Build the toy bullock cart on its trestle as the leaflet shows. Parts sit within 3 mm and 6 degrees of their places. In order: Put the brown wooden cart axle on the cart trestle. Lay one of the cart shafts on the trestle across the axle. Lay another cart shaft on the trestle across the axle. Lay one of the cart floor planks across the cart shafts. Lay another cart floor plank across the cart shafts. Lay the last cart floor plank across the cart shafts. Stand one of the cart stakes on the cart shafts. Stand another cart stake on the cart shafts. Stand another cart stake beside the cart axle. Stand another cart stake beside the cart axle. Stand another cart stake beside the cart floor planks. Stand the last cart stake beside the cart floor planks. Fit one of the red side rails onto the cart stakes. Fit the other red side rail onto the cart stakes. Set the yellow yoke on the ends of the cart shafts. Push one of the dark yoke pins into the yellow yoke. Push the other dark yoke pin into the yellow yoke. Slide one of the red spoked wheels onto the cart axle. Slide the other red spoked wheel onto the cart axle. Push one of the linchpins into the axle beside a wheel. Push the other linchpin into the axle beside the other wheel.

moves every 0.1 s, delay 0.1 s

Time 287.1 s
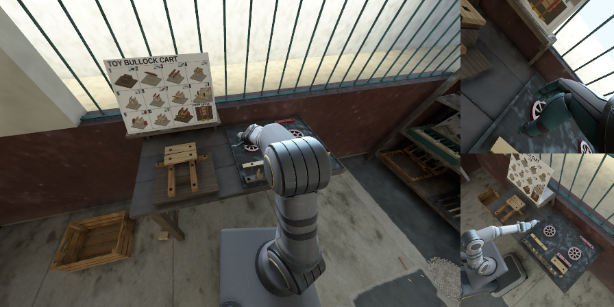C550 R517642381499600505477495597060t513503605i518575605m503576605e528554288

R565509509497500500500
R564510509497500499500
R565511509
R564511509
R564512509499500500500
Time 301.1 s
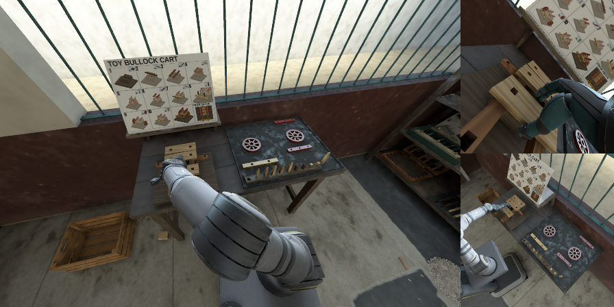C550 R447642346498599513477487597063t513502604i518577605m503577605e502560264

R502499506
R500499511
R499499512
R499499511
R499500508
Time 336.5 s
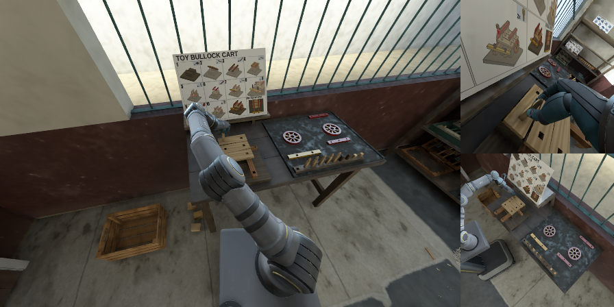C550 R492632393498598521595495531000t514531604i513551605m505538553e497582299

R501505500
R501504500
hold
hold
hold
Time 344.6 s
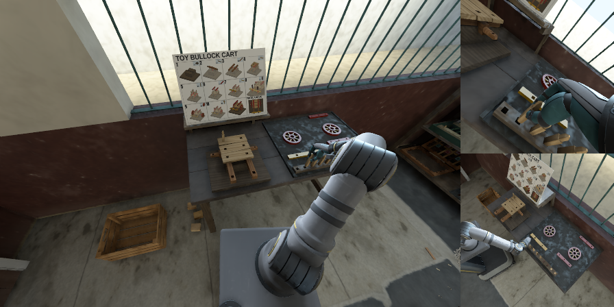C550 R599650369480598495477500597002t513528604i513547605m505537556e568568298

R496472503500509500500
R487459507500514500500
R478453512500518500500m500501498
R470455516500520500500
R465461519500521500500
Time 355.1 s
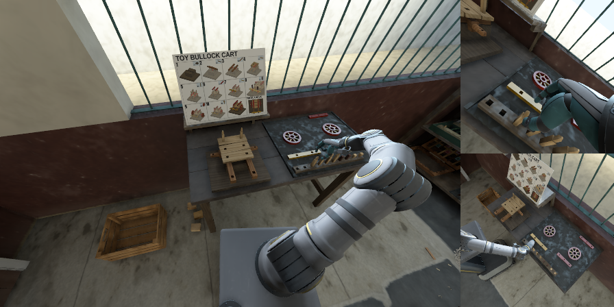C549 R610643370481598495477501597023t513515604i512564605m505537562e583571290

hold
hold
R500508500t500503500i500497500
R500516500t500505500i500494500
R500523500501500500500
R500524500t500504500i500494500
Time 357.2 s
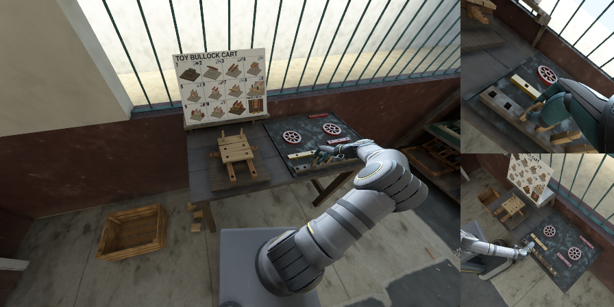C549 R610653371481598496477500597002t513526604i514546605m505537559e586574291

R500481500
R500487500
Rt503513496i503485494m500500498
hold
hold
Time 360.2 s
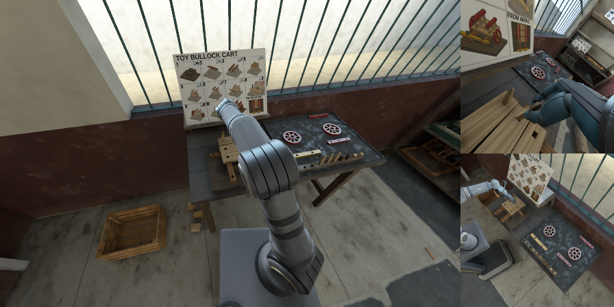C550 R515625383491598519594502534003t516526604i519545606m505538552e518560290

R450502479499516501500
R461505493499511501500
R472506505499506500500
R486505509
R495503506
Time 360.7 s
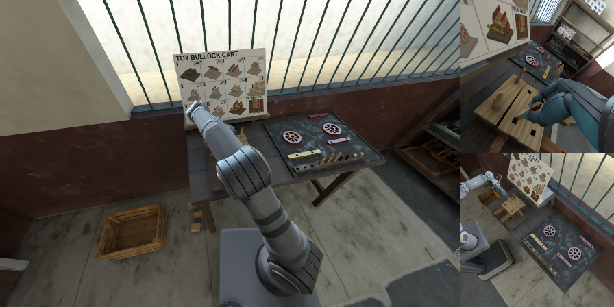C550 R497626378494598519599503516003t516526604i519545606m505538552e508566292

R500500502500500501500
hold
hold
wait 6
R502499500
hold
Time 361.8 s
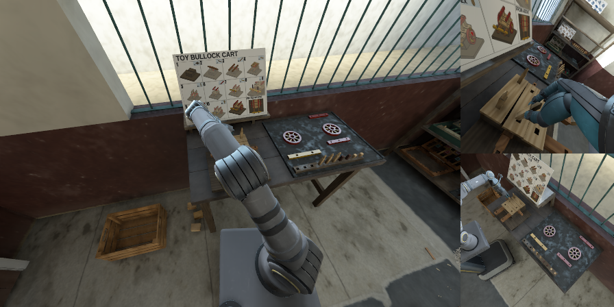C550 R495627379493598519599503516003t516526604i519545606m505538552e507568294

hold
R502500501
hold
hold
R501500500498502500500
R502502500495504499500
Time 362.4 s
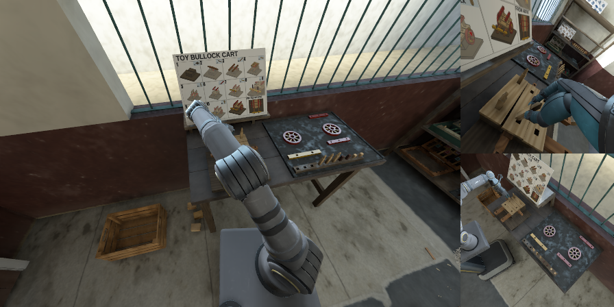C550 R496627379493598519599504516003t516526604i519545606m505538552e507568294

R502503500493505499500
R502504500492505499500
R502506499
R502509500497502500500
R501509500
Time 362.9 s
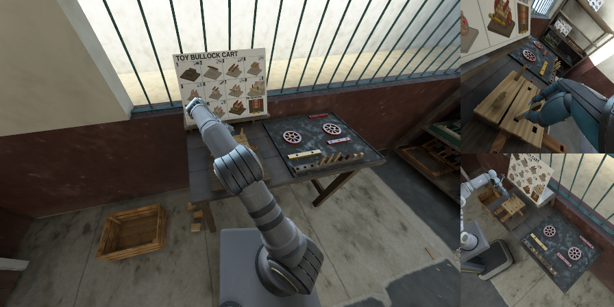C550 R496628379496599511599503510003t516526604i519545606m505538552e506572298

R501508501
R501508502
R501508502
R501508501
R501507500
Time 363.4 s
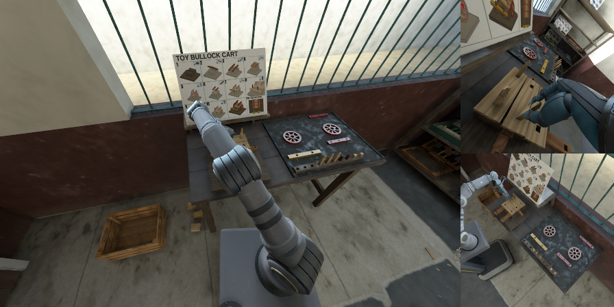C550 R496632379496599510600503509003t516526604i519545606m505538552e505574299

R501505500
R501504501
hold
hold
R501500500
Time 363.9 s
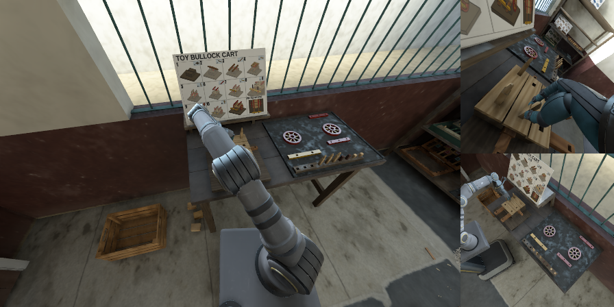C550 R496635379496599510600503509003t516526604i519545606m505538552e505574300

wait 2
Rt502508498i498491496
Rt500499500i500499500
Ri500501500
Rt500498500i501502500
Rt500498500i500502500
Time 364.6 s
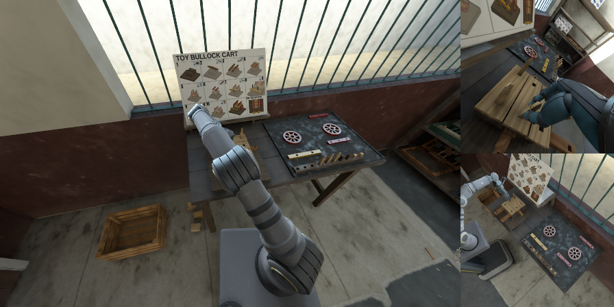C550 R496635379496599510600503509005t516524605i519546606m505538552e505574300

R501498500t500498500i500503500
R501490498t499493500i499512500m500499504
R502481494500499500500t498489500i497516500m500500505
R506475486500496500500t498491500m500500506
R513474480501491500500t498496500i496508500m500500505
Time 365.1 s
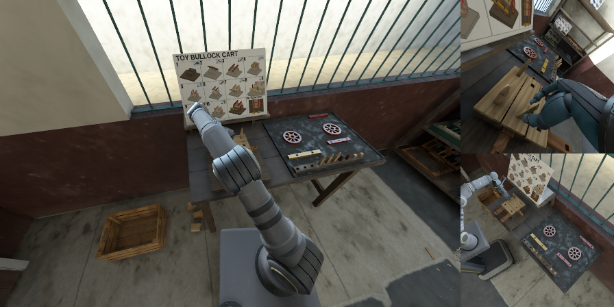C550 R496632379496599510600503509016t515518605i518556606m505537555e505573298

R526475481501486500500t499500500m500500504
R539477488501481500500i497501500m500499504
R551484502501480500500
R558493515501479500500
R559502525501479500500
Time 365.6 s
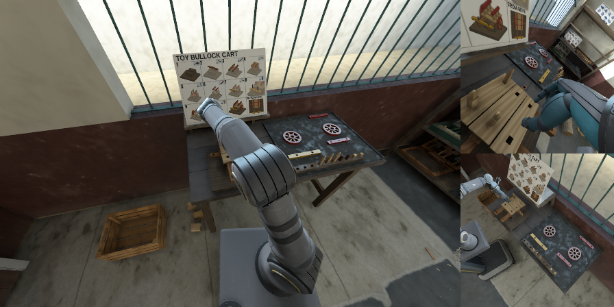C550 R509622373493599511595503531023t513514605i514564606m505537562e517559286

R559507530501479500500
R558510530501478500500
R558511527502478500500
R557511523502478500500
R556511520502478500500
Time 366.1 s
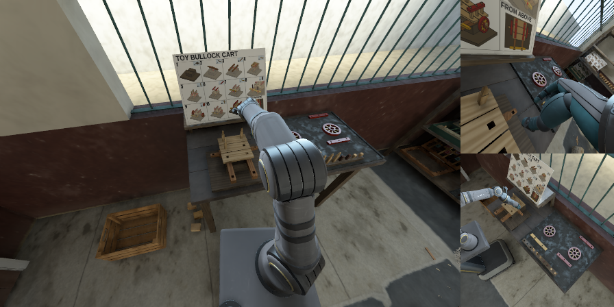C550 R534625385490599508580503560023t513514605i513564606m505536562e527556288

R555511517502477501500
R554511514502477501500
R555511510502477501500
R555511506502478501500
R555511503502478501500
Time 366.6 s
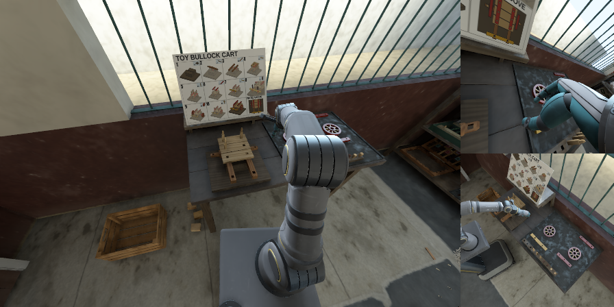C550 R558630392487599506554502584023t513514605i513564606m505536562e538557293

R555511499502477502500
R556512496501477502500
R557512491501477502500
R557512487501477502500
R558512483501477502500
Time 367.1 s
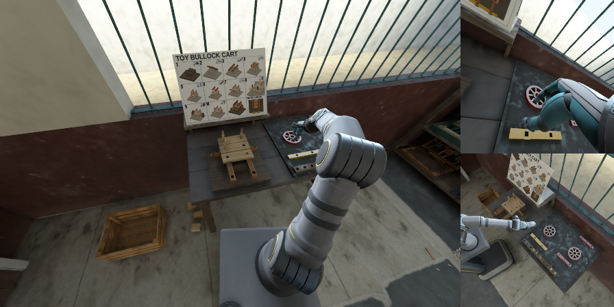C550 R583635391483599502522501598023t513514605i513564606m505536562e559562296

R559513478501478502500
R558513474501480501500
R554512472501482501500
R548511472501485501500
R537512476500488501500
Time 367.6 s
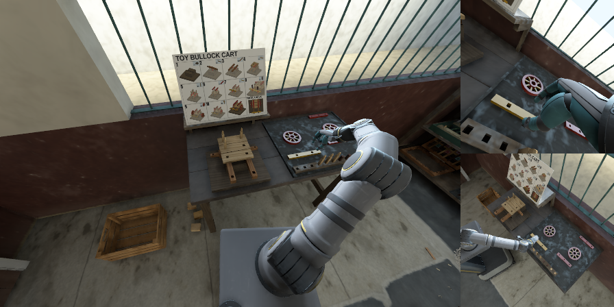C549 R607637382481598498491500600023t513514605i513564606m505536562e579570296

R526513482500492500500
R514510490500495500500
hold
hold
hold
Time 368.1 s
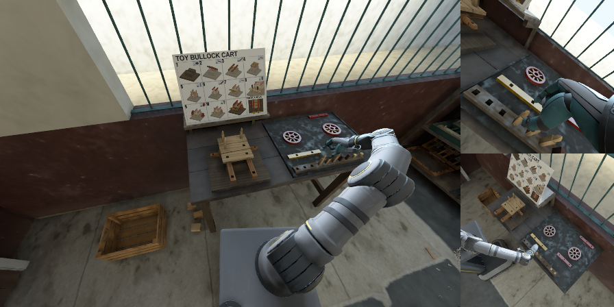C549 R619640373481598496477499597023t513514605i513564606m505536562e584577295

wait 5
R498500501
hold
hold
hold
hold
R500508500t500506500i500493500
R500516500499500500500
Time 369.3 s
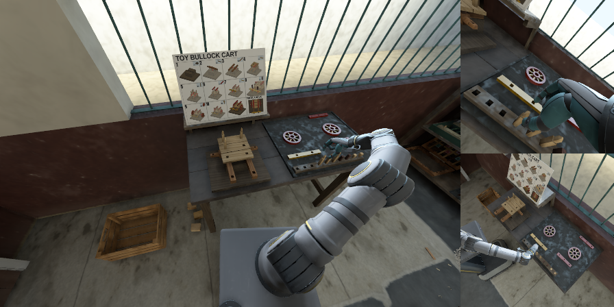C550 R619646374481598496477499597023t513514605i513564606m505536562e585581296

R500523500i500492500
R500524500t500505499i500492499
R499521500t499505500i500492500
R499516500i500493500
R499510500t499504500i500494500
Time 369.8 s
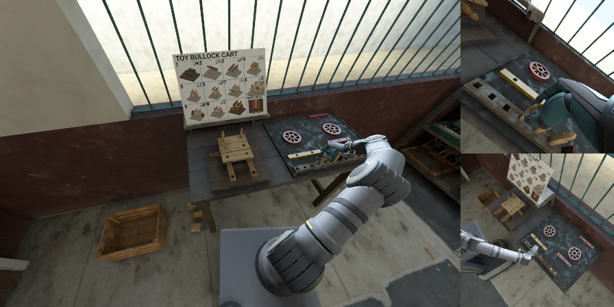C549 R620651373481598495476500597010t513522604i513553606m506536562e588581296

Rt500504500i501493499
Rt500505500i501493499
Rt500501500i500497500
Rt501506498i501494498m500500499
Rt501511496i502489495m500500497
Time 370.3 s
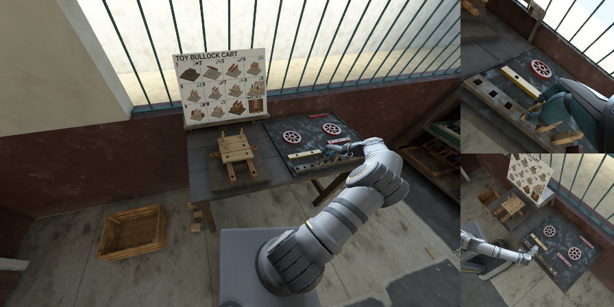C550 R619657374481598495477500597004t512525605i513547606m505536562e587586297

Rt502515495i503486493
Ri502487494m500500497
Ri502486495m500500497
R500498501
R500492501m500500497
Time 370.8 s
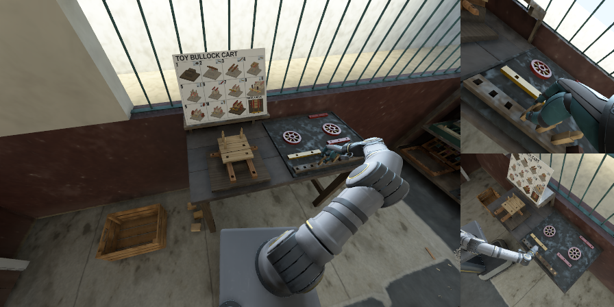C549 R620653373481598495476500597002t513526604i514545605m506536559e588582297

R500486500
R500482500
R500482500m500500498
R500487500
hold
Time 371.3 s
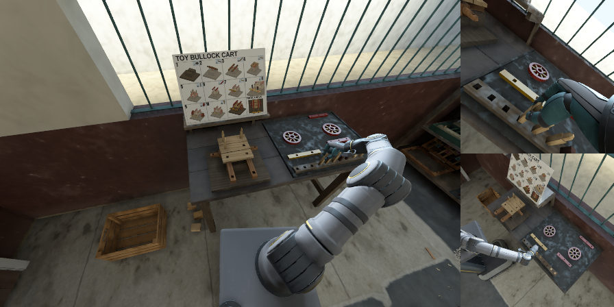C549 R620649373481598495476500597002t513526604i514545606m506537556e588581296

Rm500501498
hold
hold
R491491507500505500500
R481483514500509500500
R468477523500514500500
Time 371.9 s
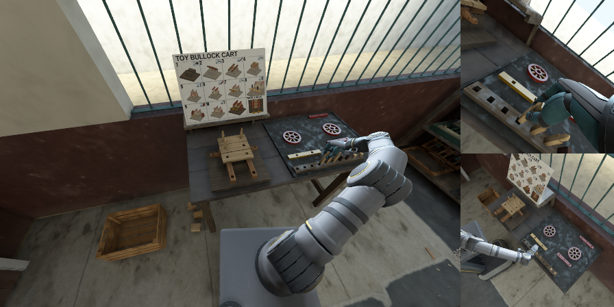C549 R619646374480598495478500598003t513526604i514545606m506538553e586579296

R459476527500518500500
R455476527500521500500
R454476524500522500500
R456478520500522500500
R457479518500522500500
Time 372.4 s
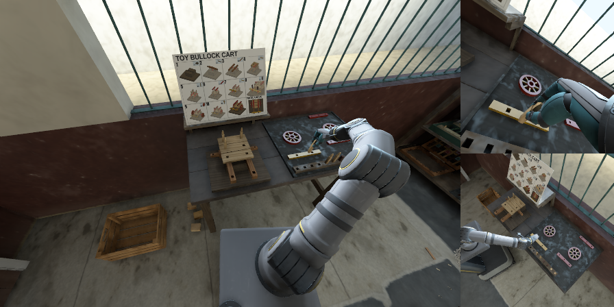C550 R604640384480598500502500600003t513526604i514545606m506538553e572569296

R458481515500522500500
R458482513500523500500
R458484510500523500500
R458485507500523500500
R457486505500522500500
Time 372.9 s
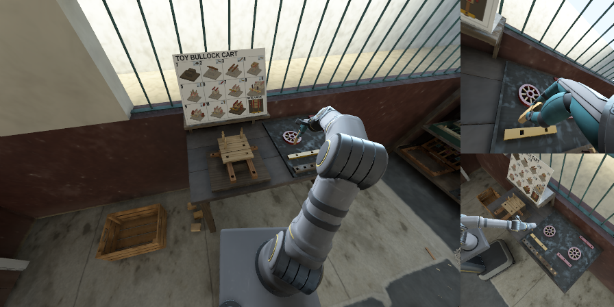C550 R585632391481598507536501593003t513526604i514545606m506538553e554560295

R457487503500522500500
R456489501500523500500
R455491498499523500500
R453492496499523500500
R452493493500523500500
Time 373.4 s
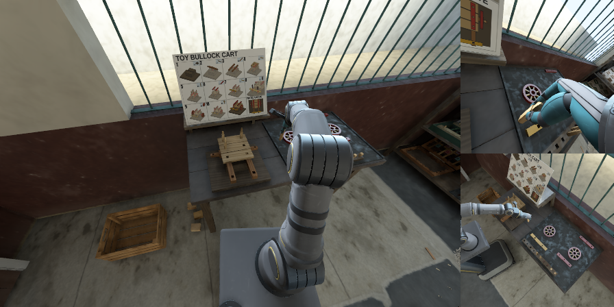C550 R565626393484598513566501575003t513526604i514545606m506538553e538557292

R450495490500523500500
R448496487500523500500
R445497483500523500500
R443498481500522500500
R444502483500521500500
